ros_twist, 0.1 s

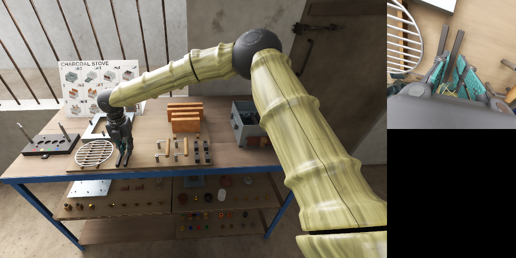R 727 183 53, 0 0 -100, -9 -100 0, 19. Base. Head -9 39. Camera 135 -13 617, 76 -12 -64, -15 -99 0

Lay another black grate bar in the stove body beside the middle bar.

twist: {linear: {x: 0.002, y: 0.003, z: -0.035}, angular: {x: 0.00, y: 0.00, z: 0.00}}
gripper: {position: 0.019}
cmd_vel: {linear: {x: 0.000, y: 0.000}, angular: {z: 0.00}}
head: {pan: 0.00, tilt: 0.00}
